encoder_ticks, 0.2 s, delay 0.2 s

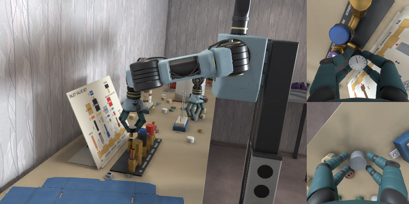R joints 51 107 -102 104 -91 39 126, 218 -551 831, 0 0 -100, 64 76 0, 39, tips 18 -28 131, 19 28 131, -19 28 131, -19 -27 131. L joints 76 25 -96 96 -104 80 103, 439 49 914, 1 0 -100, 86 50 1, 18, tips 19 16 129, 19 -18 130, -19 -19 130, -19 18 130. Torso joints 772. Base. Camera 112 1200 1348, 20 -95 -25, -97 -22 7
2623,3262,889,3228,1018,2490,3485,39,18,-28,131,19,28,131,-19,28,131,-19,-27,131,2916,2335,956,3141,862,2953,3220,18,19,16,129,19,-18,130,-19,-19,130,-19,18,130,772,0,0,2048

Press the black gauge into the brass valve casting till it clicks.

2623,3261,890,3228,1017,2491,3486,12,18,-13,131,19,12,131,-19,12,132,-19,-13,131,2909,2347,961,3145,864,2938,3215,3,17,-18,108,21,32,81,-17,33,80,-17,-32,82,772,0,0,2048
